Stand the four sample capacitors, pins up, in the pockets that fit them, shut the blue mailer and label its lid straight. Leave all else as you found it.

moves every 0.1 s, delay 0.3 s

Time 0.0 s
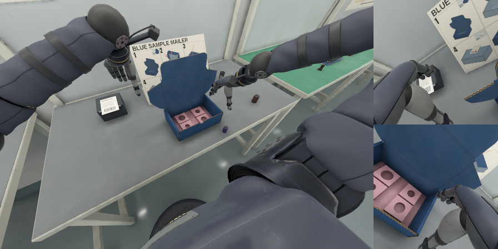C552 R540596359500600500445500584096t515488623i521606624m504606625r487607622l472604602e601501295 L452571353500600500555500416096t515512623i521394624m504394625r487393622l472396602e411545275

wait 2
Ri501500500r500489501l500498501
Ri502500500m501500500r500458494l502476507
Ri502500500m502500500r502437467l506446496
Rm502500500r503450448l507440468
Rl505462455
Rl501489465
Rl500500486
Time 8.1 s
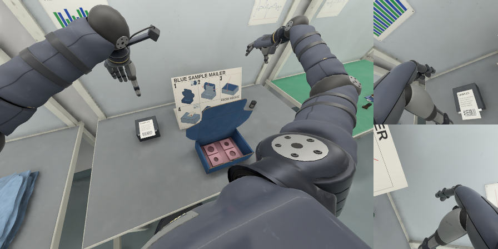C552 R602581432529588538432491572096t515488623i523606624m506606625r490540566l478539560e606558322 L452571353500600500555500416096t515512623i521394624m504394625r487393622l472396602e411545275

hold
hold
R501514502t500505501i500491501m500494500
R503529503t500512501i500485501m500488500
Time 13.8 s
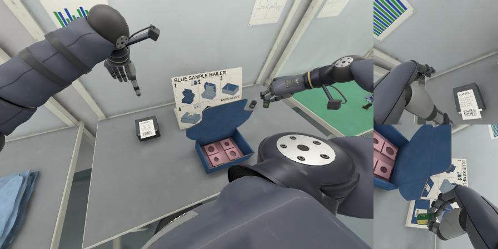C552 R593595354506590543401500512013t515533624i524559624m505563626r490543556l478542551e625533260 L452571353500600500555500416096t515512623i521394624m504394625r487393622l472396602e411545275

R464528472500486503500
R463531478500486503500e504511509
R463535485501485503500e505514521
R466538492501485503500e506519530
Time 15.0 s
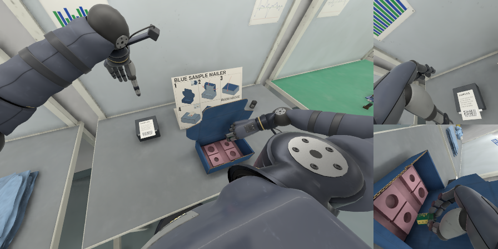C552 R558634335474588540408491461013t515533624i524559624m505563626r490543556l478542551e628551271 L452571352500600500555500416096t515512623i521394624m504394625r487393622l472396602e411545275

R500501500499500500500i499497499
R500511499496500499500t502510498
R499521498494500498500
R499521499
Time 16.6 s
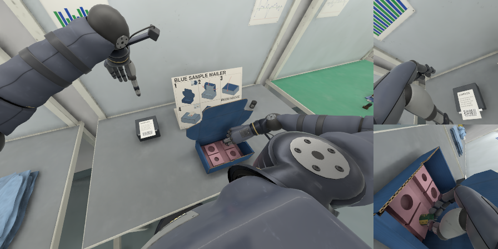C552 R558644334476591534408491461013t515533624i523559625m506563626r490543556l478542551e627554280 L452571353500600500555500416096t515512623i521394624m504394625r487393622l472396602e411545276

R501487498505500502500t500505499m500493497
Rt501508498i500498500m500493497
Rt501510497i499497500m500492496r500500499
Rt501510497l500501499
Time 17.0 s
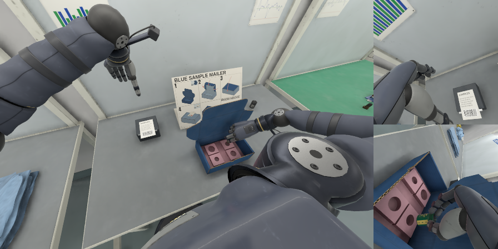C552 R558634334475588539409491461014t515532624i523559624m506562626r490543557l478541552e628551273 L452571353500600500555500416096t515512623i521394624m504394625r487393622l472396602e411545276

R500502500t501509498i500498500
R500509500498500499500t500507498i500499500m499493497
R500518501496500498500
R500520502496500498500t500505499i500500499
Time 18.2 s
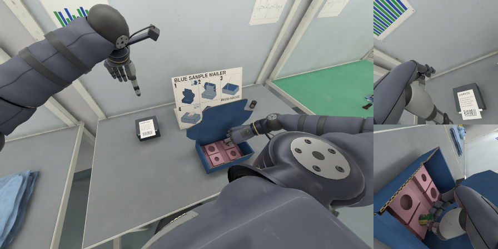C552 R558645334476590535408491461013t516532624i524558625m506562626r490542559l479541553e627554279 L452571353500600500555500416096t515512623i521394624m504394625r487393622l472396602e411545276

Rt501509498m500492497r500501498l500500499
R501500501t501511497i499497499
R501489501t501510497l500501499
R500476500t500508498i500498499m500492497r499500499l500501499
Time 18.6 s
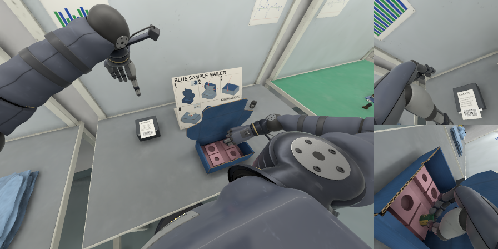C552 R558645334476590535408491461013t515532624i523558625m506562626r490542558l479541553e627555279 L452571353500600500555500416096t515512623i521394624m504394625r487393622l472396602e411545276

R499472498503500501500t500504499i501500500m500494497
R498477496506500502500t500503499r500500501l500499501
R499487497i500501500r500499502
Rt500503499m500495498l501499502
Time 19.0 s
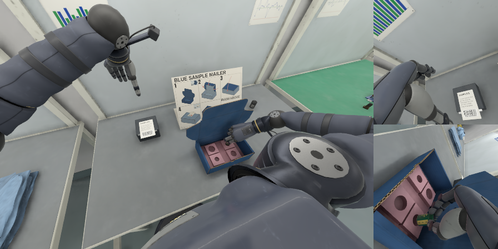C552 R558639334476590535408491461012t515533624i523558625m506563626r490543557l478542551e627553276 L452571352500600500555500416096t515512623i521394624m504394625r487393622l472396602e411545275

Rt500504499i499500500r500499502
Rt500507499i499498500m500494498r500500501
Rt500506499
R499499501497500498500t500507498r500501499l500500499
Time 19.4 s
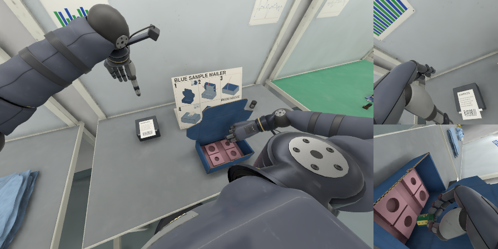C552 R558634333474588540409491460014t515532624i524559625m506562626r490542558l478541553e628552271 L452571353500600500555500416096t515512623i521394624m504394625r487393622l472396602e411545276

R499499502493500497500t500506498r500501498
R499500503492499497500t500504499i501500500m499495498r500500499
R499500503494500497500t500503499r500499501l500500501
R499500501497500498500
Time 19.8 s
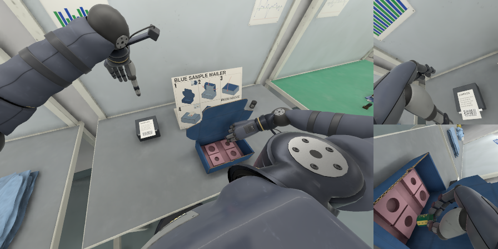C552 R557634334476590537408492461013t515532624i523558625m507562626r490542559l478541553e628551272 L452571353500600500555500416096t515512623i521394624m504394625r487393622l472396602e411545276

Rt500502499m500496498r500500502l501500502
R500499499i499500500r500500502
Rt500503499
R500501500
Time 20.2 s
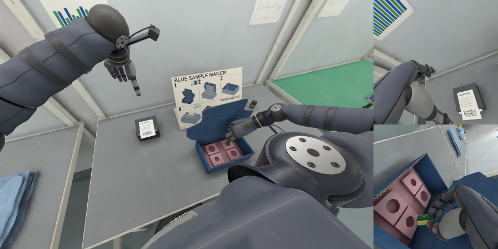C552 R557634334479593530408492461013t515532624i524558625m506562626r490541559l478541554e627549277 L452571352500600500555500416096t515512623i521394624m504394625r487393622l472396602e411545275

R501510500t500505499
R502518500t500507499i500499499m500495498r500500499
R502519500t501508498i500498499r500500498l500500498
R501516499m500494497r500501497
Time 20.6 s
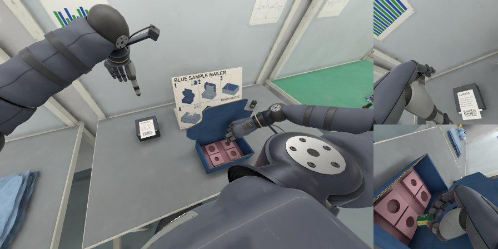C552 R557635334478593530408492461014t515531624i523558625m506562626r490541561l479541555e627550277 L452571353500600500555500416096t515512623i521394624m504394625r487393622l472396602e411545275

R500512499
R500509500500500500500t500505499i500499500r500501498l500501499
R500507500
R500507500t500506499
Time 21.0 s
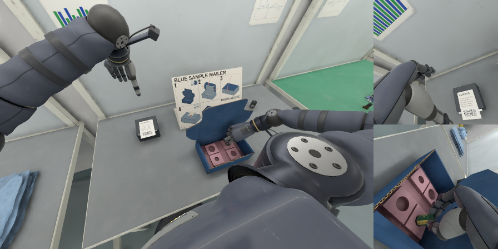C552 R558642334478593530408491461012t516533624i523558625m506563626r490542558l479541553e627552280 L452571353500600500555500416096t515512623i521394624m504394625r487393622l472396602e411545275

R500504500
hold
hold
hold
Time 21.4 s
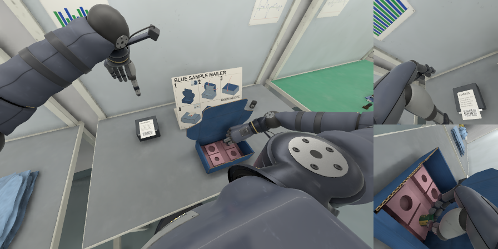C552 R558645334478593530409491461013t515532624i524557625m506562625r490543557l478541552e626553283 L452571353500600500555500416096t515512623i521394624m504394625r487393622l472396602e411545276

R501490500e500493497
R500477500
R498472500t500505498i500501500m500495498
R497476499t500503499r500499501l501499501
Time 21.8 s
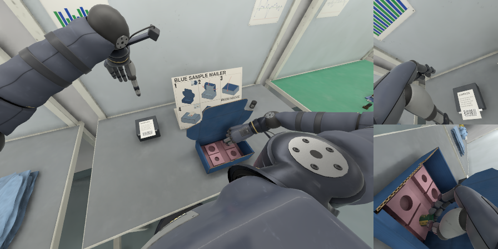C552 R558645334478593530408491461013t515532624i524557625m506562626r490543557l478541552e626553282 L452571353500600500555500416096t515512623i521394624m504394625r487393622l472396602e411545276

R498486499r500499502l501499502
Rt500504499
Rt500507498i500499500m500494498
Rr500500499l500500499
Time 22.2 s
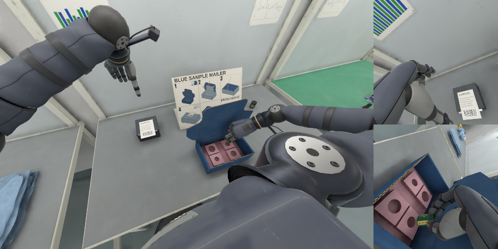C552 R557635334478593530408492461014t515532624i524558625m506563626r490542558l479541553e627549278 L452571353500600500555500416096t515512623i521394624m504394625r487393622l472396602e411545276

R500502499m500493497
R501510499r499501498l500501498
R502518500
R502519501
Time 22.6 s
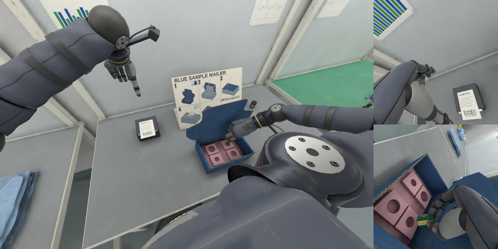C552 R557634334478593530408491461013t515533624i524558625m507563626r490542559l479540553e627549278 L452571353500600500555500416096t515512623i521394624m504394625r487393622l472396602e411545275

R501516501t500505499
R501511500r500500501l500500501
R500508499
R500507499m499494498
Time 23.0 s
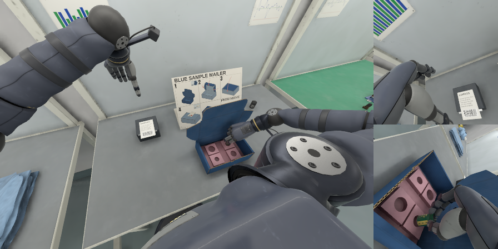C552 R558641334478593530409491461013t515532624i524558625m507563626r490542557l478541552e627551280 L452571353500600500555500416096t515512623i521394624m504394625r487393622l472396602e411545275

R500507500t501505499i500501500l501499501
R500505500m499495498r500499501
Rt501504499i500499500
Rt501506498
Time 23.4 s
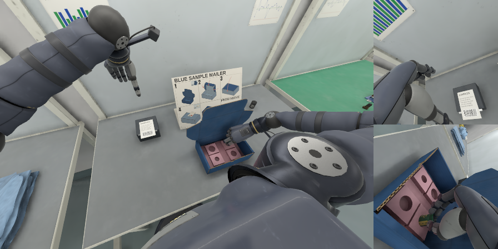C552 R558645334478593530408491461013t515532624i524558625m506562626r490542558l478541553e626553283 L452571353500600500555500416096t515512623i521394624m504394625r487393622l472396602e411545275

Rt501508498i499497499m500494498r500500499l500500499
R500501501r500501498l500501498
R500490501t501510497m500493497
R500477500t501511497m500492497r500501498
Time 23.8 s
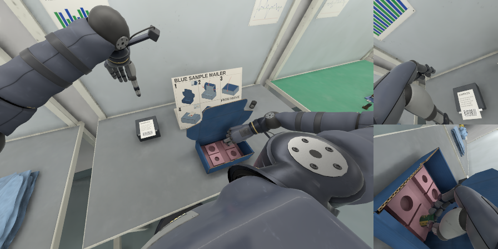C552 R558645334478593530409491461013t515532624i524557625m506562625r490541559l479540554e626553283 L452571353500600500555500416096t515512623i521394624m504394625r487393622l472396602e411545276

R498473500t501508498i500499500m500493497
R497476499t500506498i501500500
R497486500t500505499m500494498
Rr500500501
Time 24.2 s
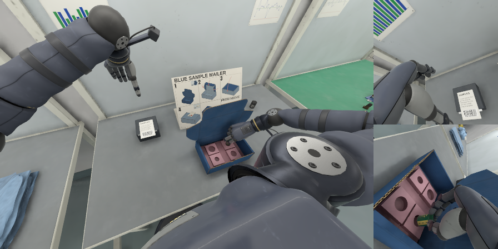C552 R558639334478593530408491461012t515533624i523557625m506563626r490543557l478541552e627551280 L452572352500600500555500416096t515512623i521394624m504394625r487393622l472396602e411545275

R500500500t500504499i499500500l501500501
Rt500502499m500495498r500499502
R500501499t500503499i500501500r500499502l501499502
R502509500499500501500i500501500
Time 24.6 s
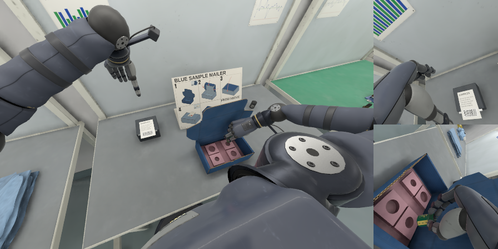C552 R557634334478593530408492461012t516533624i524557625m506563626r490543557l478541552e627549278 L452571353500600500555500416096t515512623i521394624m504394625r487393622l472396602e411545275

R503518500498500501500t500505499r500500501
R503520501i500499500
R502516500499500500500t500504499
R501511500
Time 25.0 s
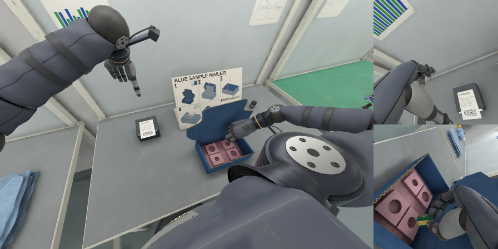C552 R558637334478593529409490461013t515532624i524558625m506562626r490542559l479540554e627550279 L452571353500600500555500416096t515512623i521394624m504394625r487393622l472396602e411545276

R500508499i500501500
R500508499i500499500
R501508500t500504499
R501505501t500503500i500499500m500496498
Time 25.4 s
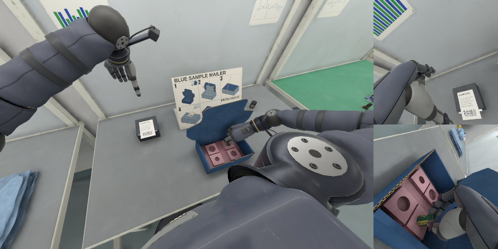C552 R558643334477593528409489461013t515533624i524558625m506563626r490542560l479540554e626552282 L452571353500600500555500416096t515512623i521394624m504394625r487393622l472396602e411545275

R501503500
Rt500505499m500495499
Rr500500499
R501503500500500500500
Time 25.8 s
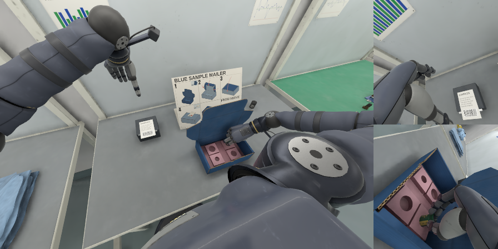C552 R559645334477593528409489461013t515532624i524557625m506563626r490542560l479540554e626553284 L452571353500600500555500416096t515512623i521394624m504394625r487393622l472396602e411545276

R501503499504500502500t500504499m500496499
R502503497508500505500t500503499
R503504496510500507500t500502499i500501500r500500501l500500501
R504504496510500507500m500497499r500500502
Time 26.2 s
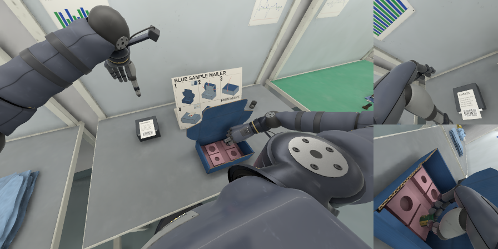C552 R559645334476593529409489461012t515532624i524557625m506562626r490542559l479540554e626553283 L452571353500600500555500416096t515512623i521394624m504394625r487393622l472396602e411545276

R503505497506500504500m500496499
R501505499t501506499i499498500m500494498
R501504501500500500500t501511497i499496498m500492497r500500498l500500499
R501504501t501513497i499495498l500501498
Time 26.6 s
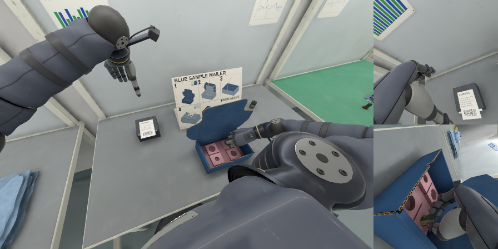C552 R559646333468585541410486459013t515532624i524558625m506563626r490542560l479540555e628558274 L452571353500600500555500416096t515512623i521394624m504394625r487393622l472396602e411545276

Rt501511497i499497499r500501497
Rr500501497l500501498
Rt501507498i500499500m500494498r500500499
R500503501t500502499m500498499r500499501l500499500
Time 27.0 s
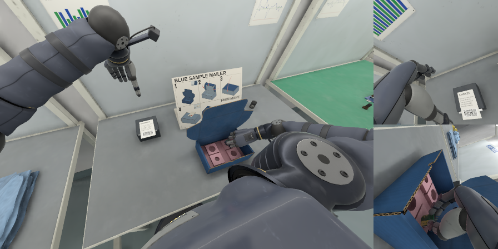C552 R559646333467585542410486459011t515533624i523556624m506563626r490542559l478541553e628559273 L452571353500600500555500416096t515512623i521394624m504394625r487393622l472396602e411545276

R500501501t500499500i500501500m500501500l500499501
R499500501t500498500i500502500m500502500
R499500502t500497500i500504500m500504500
R499498502497500498500t500496500i500505500m500505500
R498496503495500496500t500487501i500515501m500511500r500500503l500500502
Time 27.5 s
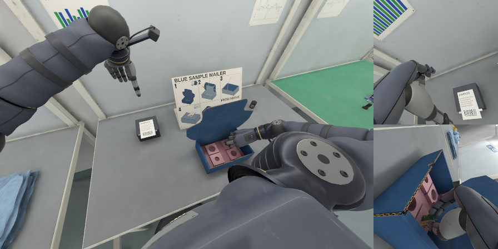C552 R559646333468585542410486459012t515532624i523556624m506563626r490541558l478541552e628559273 L452571353500600500555500416096t515512623i521394624m504394625r487393622l472396602e411545276

R498491503493500495500i500514501r500500504l500500503
R498485503492500495500i500511501l501500503
R498476502493500495500r499500503l500500503
R499471501494500495500l500500502
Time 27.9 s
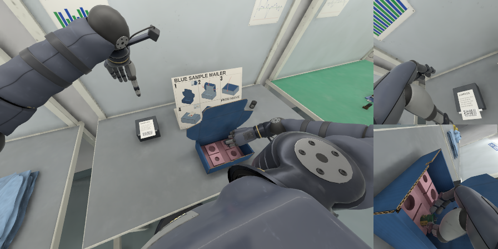C552 R559645333470587538410487459025t515527624i523564625m506570626r490541559l478540553e627557276 L452571353500600500555500416096t515512623i521394624m504394625r487393622l472396602e411545275

R500480500i500501500r500500502l500500502
Rr500500502
R500499500
Rr500499501l501499501
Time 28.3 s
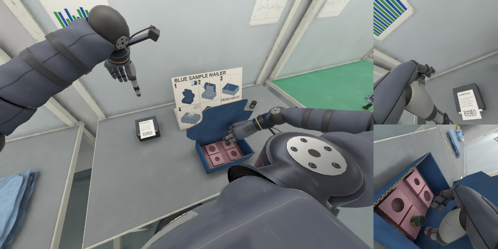C552 R559636334477593529409489461042t514518625i523575626m506576626r490541564l478540557e627550278 L452571353500600500555500416096t515512623i521394624m504394625r487393622l472396602e411545275

R498499499500499500500t500497500i500503500m500502500 L498500500
R490493495499495499500 L489499497
R481485491498491498500 L480497494
R473476485498489497500 L474497493
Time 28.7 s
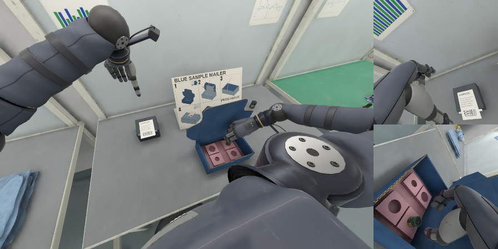C552 R559634334477593528409490461043t515518625i523575626m506576626r490541565l478540559e627549277 L452571353500600500555500416096t515512623i521394624m504394625r487393622l472396602e411545275

R467469480497488498500 L472497493
R465465479497488499500 L476497494
R464465480497488499500 L482497496
R463466482497488498500 L491498498
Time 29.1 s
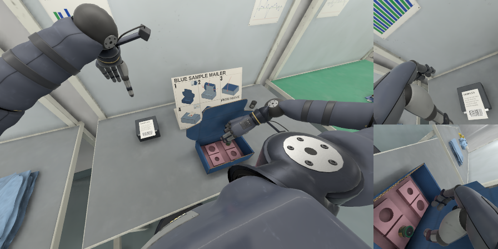C552 R552629330477594524413491451048t514515625i523578626m506578626r490540566l479539559e626547280 L445571351500600500555500416096t515512623i521394624m504394625r487393622l472396602e406546272

R460467484496488498500
R458469487496488498500
R455471489497488497500
R452474493497488496500
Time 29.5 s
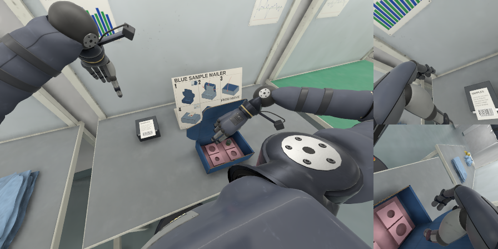C552 R536614322476596515423491437048t514515625i523578626m506578626r490540566l479539559e625547288 L437570349500600500555500416096t515512623i521394624m504394625r487393622l472396602e401546269

R449478497496487495500
R447484502496486494500
R446491506497485493500
R449503512499484492500
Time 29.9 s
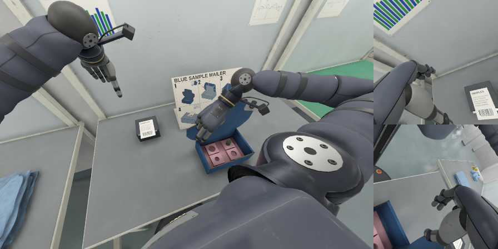C552 R518601317479597507435491425048t514515625i523578626m506578626r490540566l479539559e615553310 L437569349500600500555500416096t515512623i521394624m504394625r487393622l472396602e401546269

R455515517500484491500e431511539
R467527519501486492500e444509525
R480534519502488494500e460509514
R490531514502491496500
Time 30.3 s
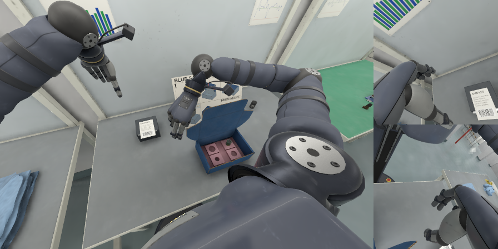C552 R496598319489599499452493412048t514515625i523578626m506578626r490540566l479539559e588561336 L437570349500600500555500416096t515512623i521394624m504394625r487393622l472396602e401546269

R494523508502494498500
R497512503502497499500
hold
R500500500500500500500
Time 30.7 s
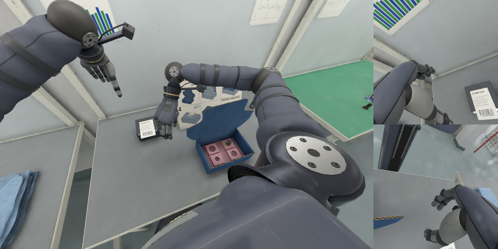C552 R486610327499600499468498405048t514515625i523578626m506578626r490540566l479539559e569565344 L437569349500600500555500416096t515512623i521394624m504394625r487393622l472396602e401546269

hold
hold
hold
B500500506
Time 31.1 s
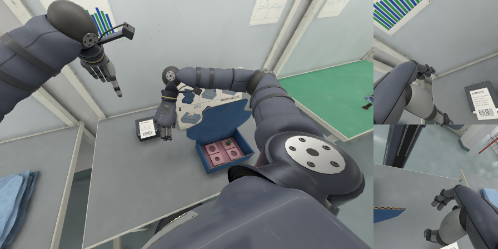C552 R486613328500600500471500404048t514515625i523578626m506578626r490540566l479539559e567566345 L437569349500600500555500416096t515512623i521394624m504394625r487393622l472396602e401546269

B499500517
B499500531
L498500498 B498500543
R498500498 L497500498 B498500554
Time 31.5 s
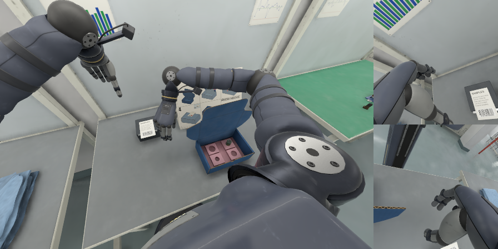C552 R486613328500600500471500404048t514515625i523578626m506578626r490540566l479539559e566566345 L437569349500600500555500416096t515512623i521394624m504394625r487393622l472396602e401546269

R498500499 B498500562
B498500569
B497500574
R499499499 L499500499 B497500578
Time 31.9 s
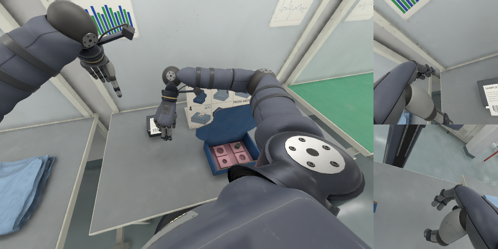C552 R485613328500600500471500404048t514515625i523578626m506578626r490540566l479539559e566566345 L437569349500600500555500416096t515512623i521394624m504394625r487393622l472396602e401546269

B497500578
B497500577
B498500574
B498500568
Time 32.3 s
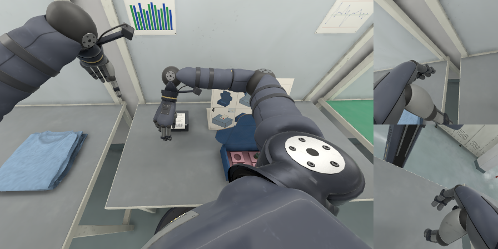C552 R485613328500600500471500404048t514515625i523578626m506578626r490540566l479539559e566566345 L437570349500600500555500416096t515512623i521394624m504394625r487393622l472396602e401546268

R501500500 B498500561
B498500551
L502499500 B499500541
R502500500 B499500529
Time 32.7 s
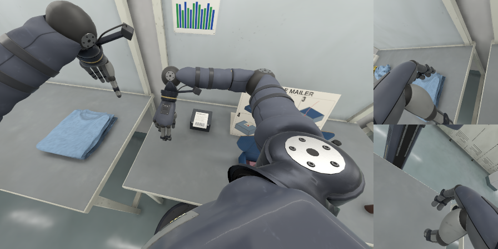C552 R485613328500600500471500404048t514515625i523578626m506578626r490540566l479539559e566566345 L437570349500600500555500416096t515512623i521394624m504394625r487393622l472396602e401546269

B499500516
R502500501 L502500501 B498500505
B491500500
B480500499
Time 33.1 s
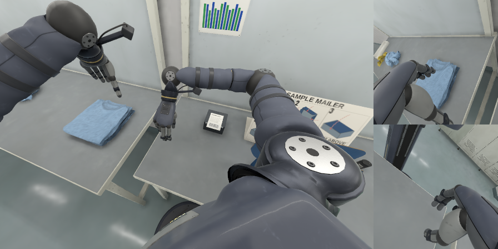C552 R485613328500600500471500404048t514515625i523578626m506578626r490540566l479539559e567566345 L437569349500600500555500416096t515512623i521394624m504394625r487393622l472396602e401546269

B468500499
B458500498
B449500498
B442500498
